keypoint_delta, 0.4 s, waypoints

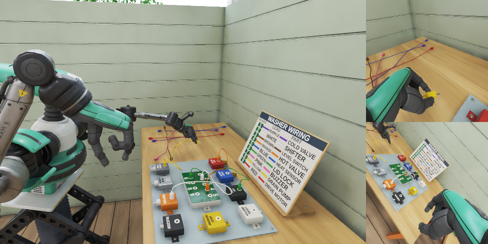R -147 216 408, 1 100 0, 84 -1 54, 15, tips 15 26 125, 15 68 125, 7 44 74, -10 40 66, -21 39 59. L 74 495 1140, 51 85 -10, -21 1 -98, 2, tips 16 -34 124, 16 -59 126, 7 -44 64, -10 -41 58, -21 -41 52. Base. Camera 594, 0 32 95, 100 0 0

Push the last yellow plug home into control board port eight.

R500500500t500500500i500500500m500500500r500500500l501500499 L526419418430525496440525483t501491497i501509497m500499500r499499499l500500500 B500500500
